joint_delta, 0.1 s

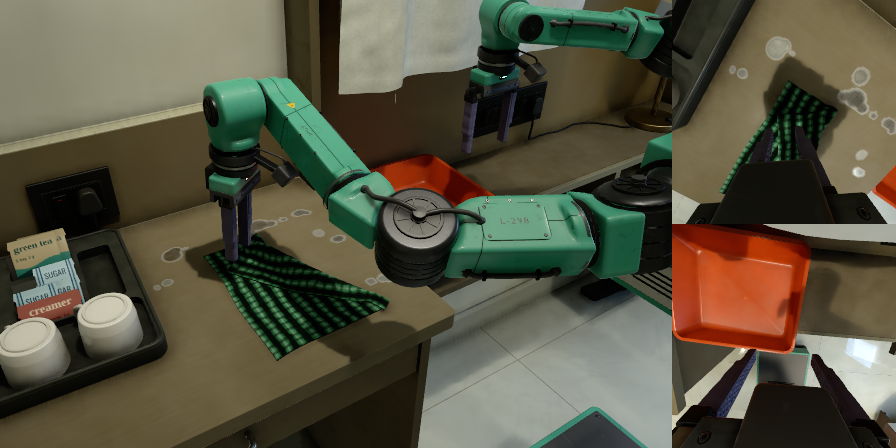R joints 109 11 -88 81 108 -98 72, 475 27 181, 0 0 -100, 0 -100 0, 80. L joints 79 67 -57 67 74 -105 34, 472 532 131, 6 5 -100, 62 -79 0, 31. Torso joints 547. Camera -213 770 644, 71 -43 -56, -52 -85 0

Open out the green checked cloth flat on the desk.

R500501500501500500501500 L468498496498494549496496
